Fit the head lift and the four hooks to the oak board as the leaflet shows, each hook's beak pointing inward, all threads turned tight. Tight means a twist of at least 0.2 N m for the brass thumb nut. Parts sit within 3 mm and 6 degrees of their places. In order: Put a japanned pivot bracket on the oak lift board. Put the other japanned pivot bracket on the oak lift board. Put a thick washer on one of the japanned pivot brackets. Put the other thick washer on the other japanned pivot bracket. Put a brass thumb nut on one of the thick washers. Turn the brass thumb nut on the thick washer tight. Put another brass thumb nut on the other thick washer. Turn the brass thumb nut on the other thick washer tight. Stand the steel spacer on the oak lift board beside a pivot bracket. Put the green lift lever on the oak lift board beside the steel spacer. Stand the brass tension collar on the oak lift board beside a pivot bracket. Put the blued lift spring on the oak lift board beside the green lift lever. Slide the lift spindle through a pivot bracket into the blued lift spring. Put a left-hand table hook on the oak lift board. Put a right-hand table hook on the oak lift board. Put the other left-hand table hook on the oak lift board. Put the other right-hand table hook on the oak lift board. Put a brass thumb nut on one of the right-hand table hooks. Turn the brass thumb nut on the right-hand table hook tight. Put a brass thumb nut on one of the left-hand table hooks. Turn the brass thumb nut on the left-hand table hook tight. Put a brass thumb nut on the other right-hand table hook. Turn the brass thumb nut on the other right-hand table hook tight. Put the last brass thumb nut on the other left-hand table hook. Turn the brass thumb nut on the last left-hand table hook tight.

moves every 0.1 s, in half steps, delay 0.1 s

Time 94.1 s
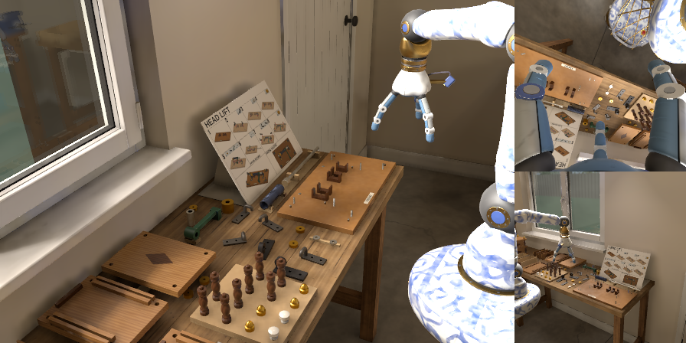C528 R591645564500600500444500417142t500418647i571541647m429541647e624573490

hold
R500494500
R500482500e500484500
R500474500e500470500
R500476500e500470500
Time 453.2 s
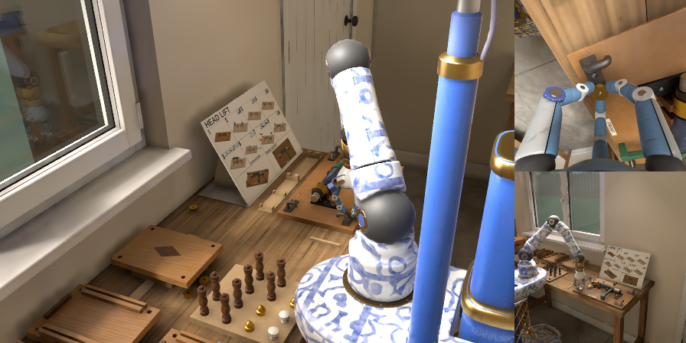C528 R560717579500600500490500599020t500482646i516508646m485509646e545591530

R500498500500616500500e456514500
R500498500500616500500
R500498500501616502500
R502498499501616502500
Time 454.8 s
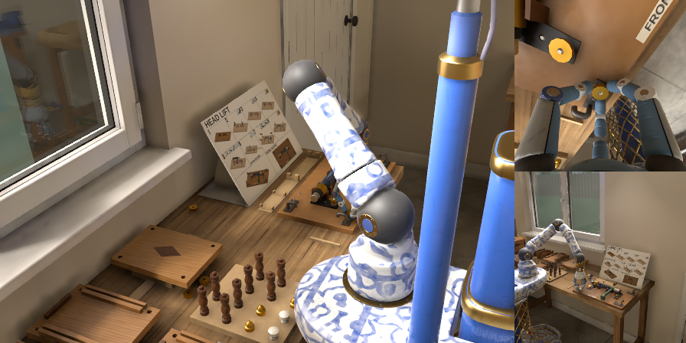C528 R561717579500600500589500455026t500479646i518509646m482511646e524600531

R500498500500384500500t500499500m499500500
R500498503500384500500i501501500
R500498500500384500500t500498500i501501500m499500500
R499500498500384500500
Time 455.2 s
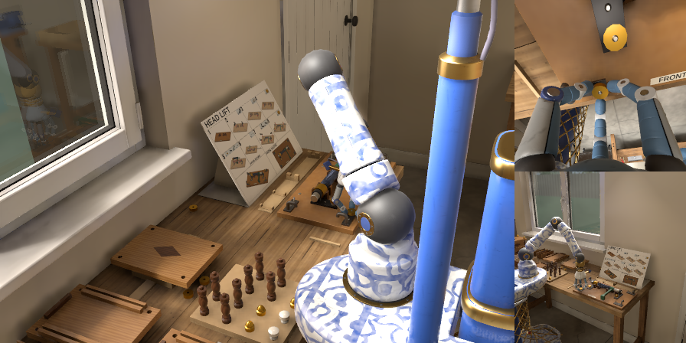C528 R561716579500600500592500540026t500479646i519510646m482511646e532595530

R500500500500384500500m499500500
R500500500500384500500i501501500
R500502500502384499500t500499501
R500504500502384499500
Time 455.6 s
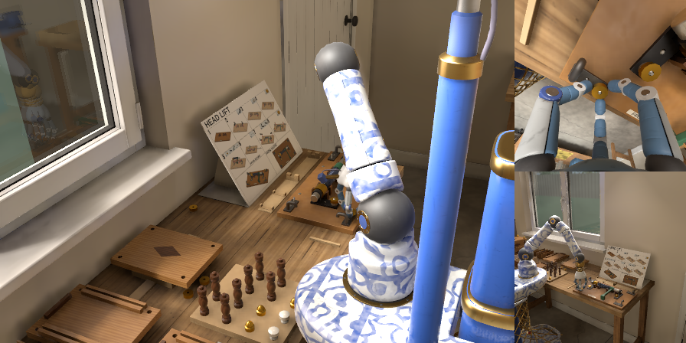C528 R560716579500600500527500596028t500478646i519511646m481511646e541591530

R500502500499386498500t500502500i498499500m501499500
R502500499499386498500t500505500i496498500m503498500
R500500497500400500500t500505500
R500500500500482500500t500504500i496498500m504498500
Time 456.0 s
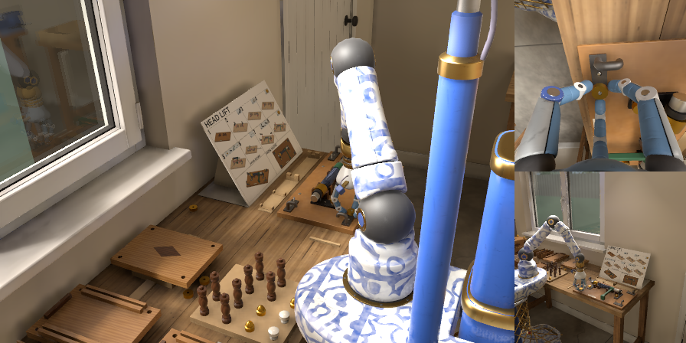C528 R560717579501600500442500581026t500479647i518510646m481510646e550590530

R498500501500570500500t500502499i497498499m503499499e470506502
R498500501498610501500t500506497i492496496m508496496
R498500501500618503500t500510494i487493492m512493493
R498500501500618500500t500511494i487493492m513493493
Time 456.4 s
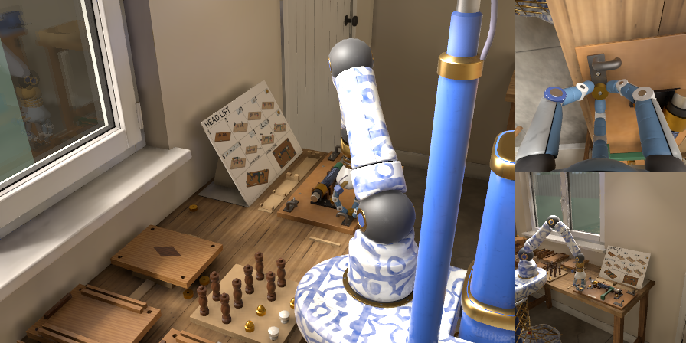C528 R560717579500600500467500594021t500481647i516509646m484509646e547590530

R498498501500616500500i487494493m512494494
R498498501500616500500i488494494
R500498500500616500500
R500498500500616500500e453518500
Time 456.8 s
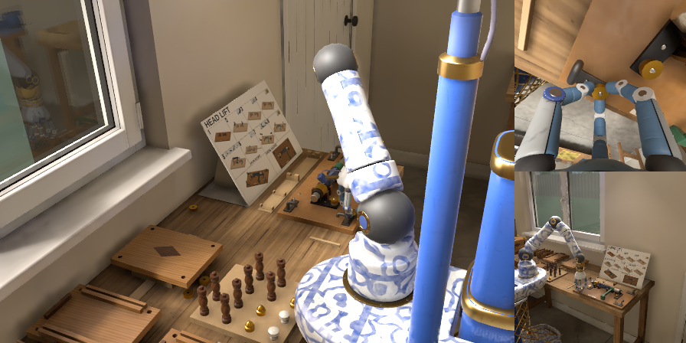C528 R561717579500600500544500590019t500482646i515509645m484508645e538593531

R500498500500616500500
R501498502500616500500
R501498502500618500500t500507497i491495495m509495496
R500498500500616500500t500503499i497498499m503498499
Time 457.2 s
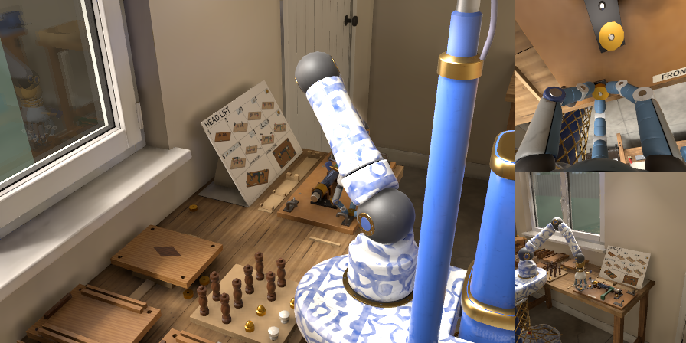C528 R561717579500600499599500512020t500482645i515509646m484508645e529597531

R500498500500600500500t500499500i501500500m500501500
R500496500502518499500t500499500i501501500m499501500
R500494500502430499500t500498500i501501500m499501500
R502496499500392500500
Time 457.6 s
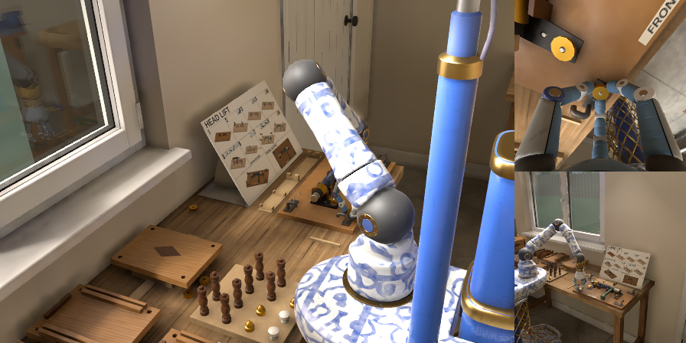C528 R560717579500600500590500456023t500481646i517510646m483510646e524600530

R500498500500382500500m500500499
R498498501500382500500
R500498500500384500500
R500500500500384500500
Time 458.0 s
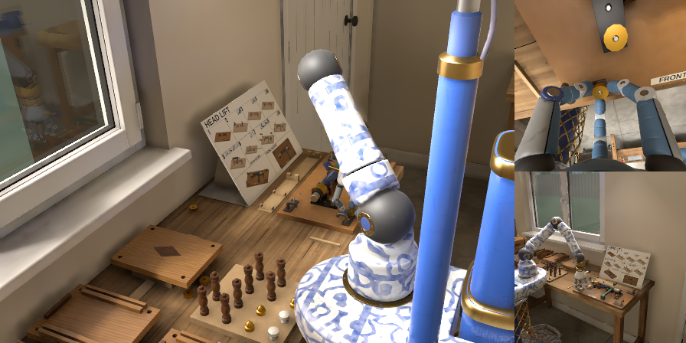C528 R560716579500600500592500540025t500479646i518510646m482510646e532595530

R500500500500384500500
R500500500500384500500t500499500i501501500m499500501
R500502500502384499500m499501501e531492500
R500502500502386499500
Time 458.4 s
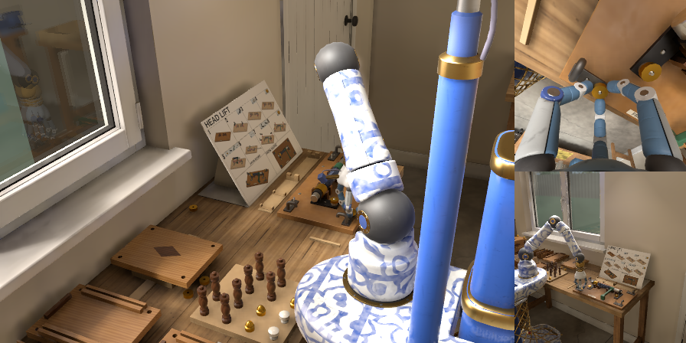C528 R560716579500600500526500596026t500479646i518510646m482510646e541591530

R499502498499386498500t500502501i498499501m501500501
R502502499499384498500t500504501i497498501m504498501
R502500499500400500500t500504500i496498500m504498500
R500500500500482500500t500504499i495497498m505497498
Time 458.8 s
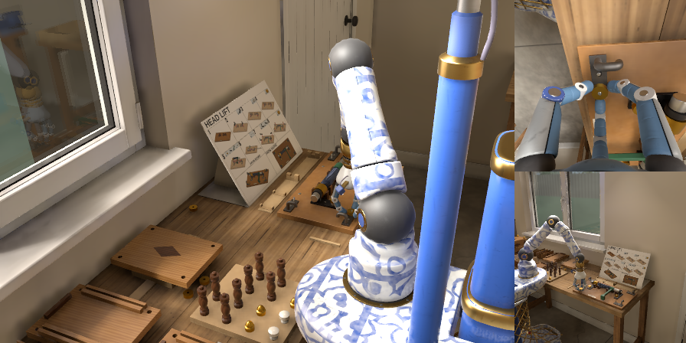C528 R560717579501600500442500582024t500480647i517510647m482510647e549590530

R500500500500570500500t500507497i490494495m509495495
R498500501500610500500t500510495i486492492m513492493
R500498500498618501500
R500498500501616502500t500510495i486494493m513492493
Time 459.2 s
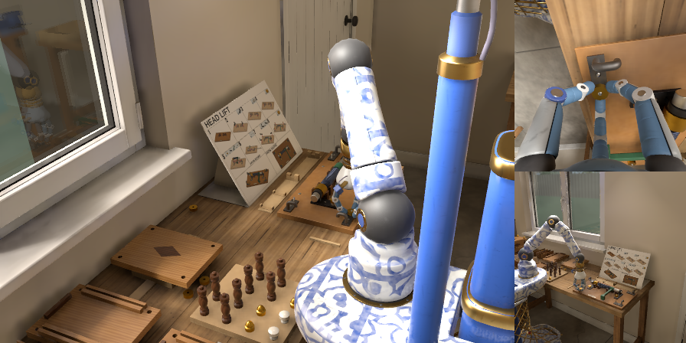C528 R560717579501600500468500595020t500482646i516508646m484509646e546591530

R501498502501616502500t500510495i485493492
R501498502500616500500
R501498502500616500500m513491492
R500498500500616500500i485494492
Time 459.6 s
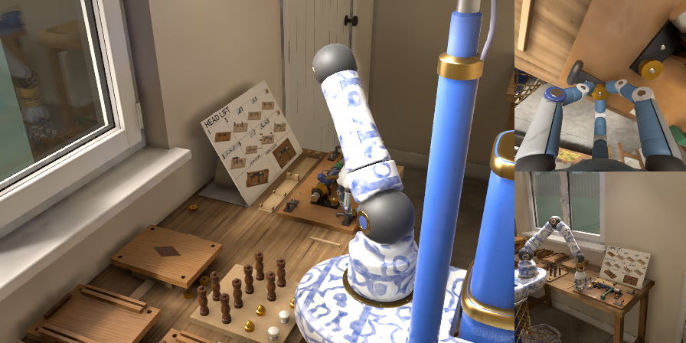C528 R560717579500600500553500585019t500482646i516508646m485509646e538593530

R500498500500616500500e453520500
R500498500500616500500
R502498499500616500500t500508497i489496495m510494495
R502498499500616500500t500503499i496498498m504498498
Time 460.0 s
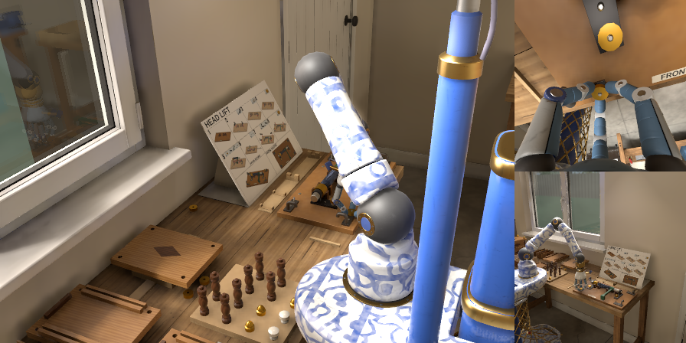C528 R561717579500600500599500511019t500482646i515508646m484509646e529597531

R500498497500608500500t500499500i501500500m500501500
R499498498500566500500t500499500m499500500
R500500500500522500500t500498500i501501500m498500500
R500500500500504500500t500498500i501501500m498500500
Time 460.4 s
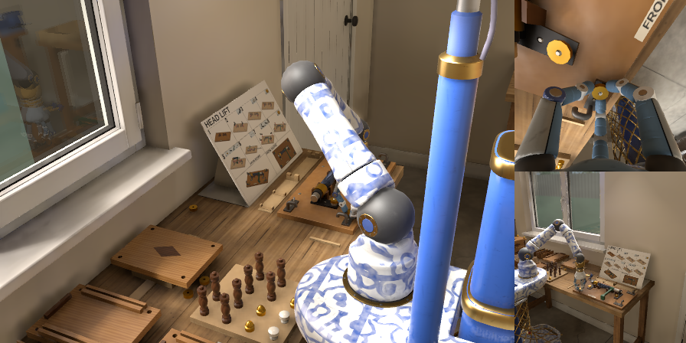C528 R561717579500600500582500442023t500481647i518508647m484510646e522601531

Ri501502500m498500500
hold
R500500500500490500500t500499500i501501500
R500498500500450500500t500499500i501501500m499501500
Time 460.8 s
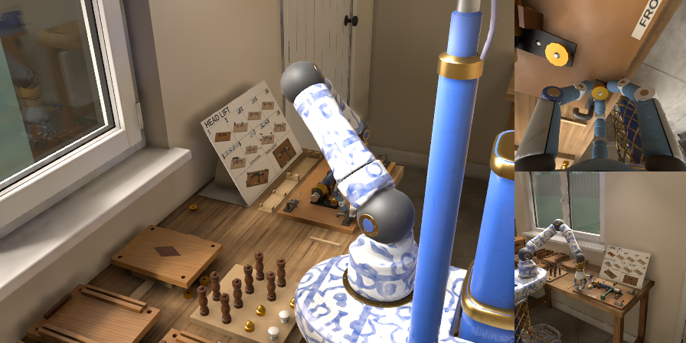C528 R561717579500600500581500441027t500479647i519510647m481510646e522601531

R500494500500406500500t500499500
R500494500500388500500t500499500
R500498500502384499500
R500498500500384500500e533482499
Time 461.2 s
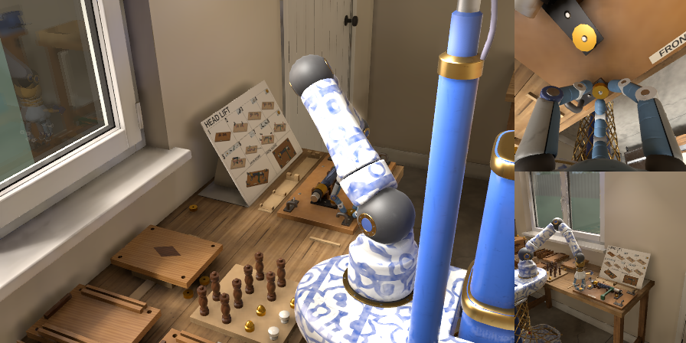C528 R561716579500600500600500496029t500478647i520511647m480511646e528597530

R500498500500384500500
R498500501500384500500
R500500500500384500500
R500500500500384500500
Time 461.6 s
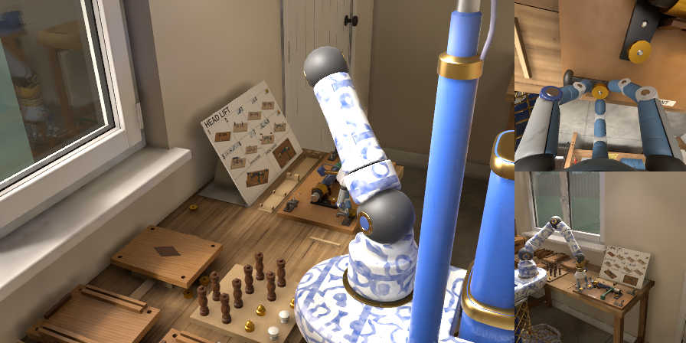C528 R560716579500600500566500575029t500477647i520511647m480511646e536593530

R500502500500384500500
R499502498500384500500
R500502497500384500500t500503500i497499500m502499500
R502502499500384500500t500505500i495498500m504498500
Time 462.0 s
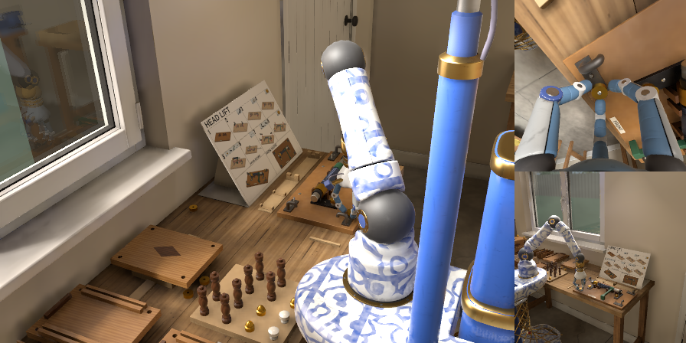C528 R560717579500600500483500598029t500477647i520511647m480511646e545591530

R500500500500402500500t500505500m504498500
R500500500500484500500t500501499i498499499m502499499
R500500500500570500500t500505497i494496496m507496496
R498500501500608500500t500509496i489493494m512493494
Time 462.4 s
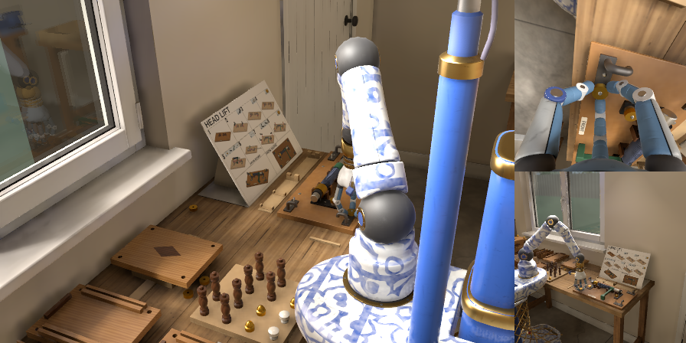C528 R560717579500600500429500570023t500481647i516510647m482510647e550590530

R498500501500616500500t500511495i486492492m513492493
R500498500500618500500i486493493
R498498501500616500500
R498498501500616500500e453516500
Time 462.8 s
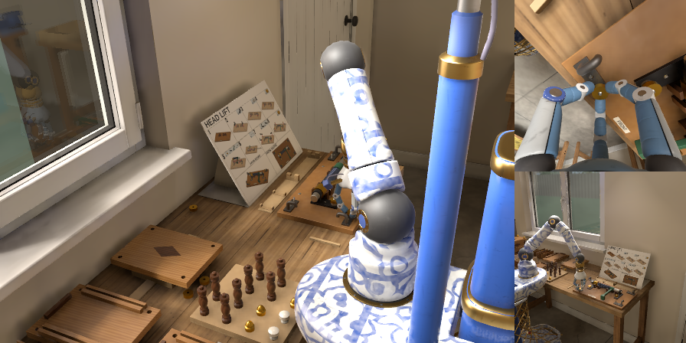C528 R560717579500600500512500599020t500482646i515508646m485509645e542592530

R500498500500616500500
R500498500500616500500
R500498500501616502500
R500498500500616500500
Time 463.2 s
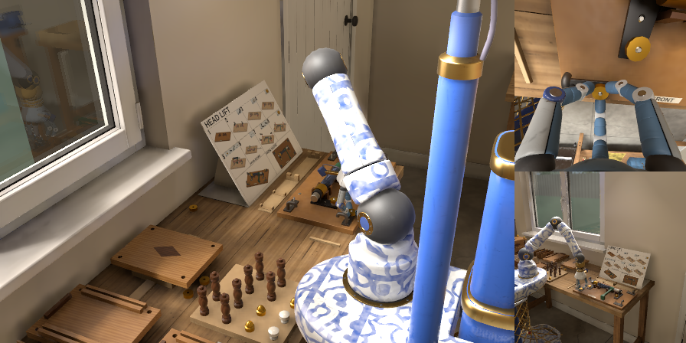C528 R561717579500600499585500553020t500482646i515508646m484509646e533595531

R500498500500616500500t500508496i490495495m509494495
R500500500500616500500t500503499i496498499m503498499
R502498499500598500500t500499500i501500500m499500500
R500496500500516500500t500498500i501500500e490504498
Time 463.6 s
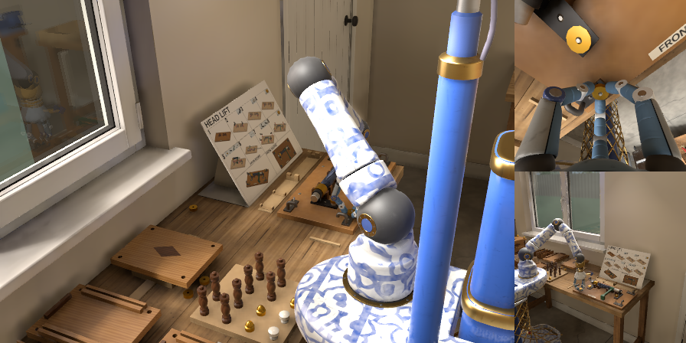C528 R561717579500600500594500467020t500482646i516509646m484509646e525600531

R500494500500430500500t500498500i501501500m499501500
R500496500500390500500m499501500
R500498500502384499500i500500499
R500498500502384499500i500500499
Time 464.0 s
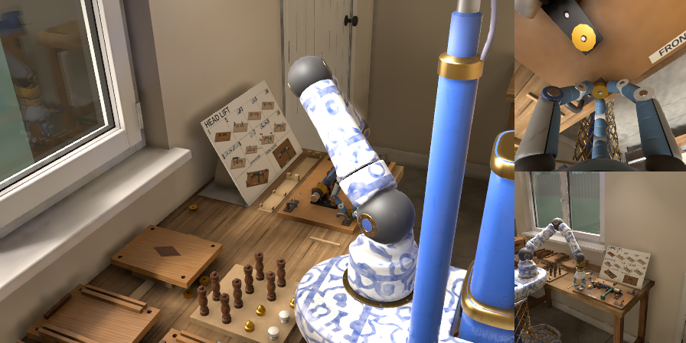C528 R561717579500600500600500496025t500479646i518510647m482510646e527598530

R500498500500384500500i501501500
R500500500500384500500
R500500500500384500500i501501500
R499500498499384498500t500499500i502501500m499500500
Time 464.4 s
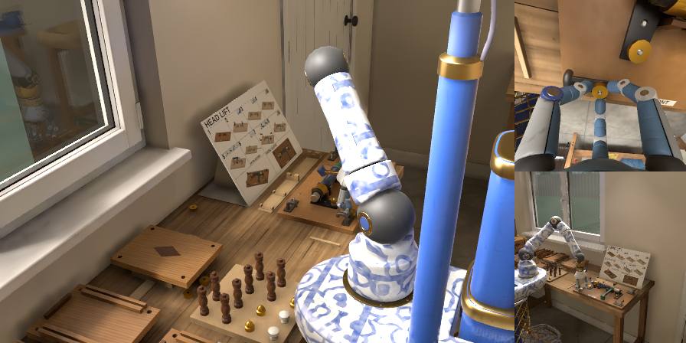C528 R560716579500600500574500567026t500479646i518510646m482511646e536593530

R500502500499384498500m499501500
R500502500500384500500t500499500
R500502500500384500500t500502501i499499501m502499501
R502502499500384500500t500504500i497498500m503498500
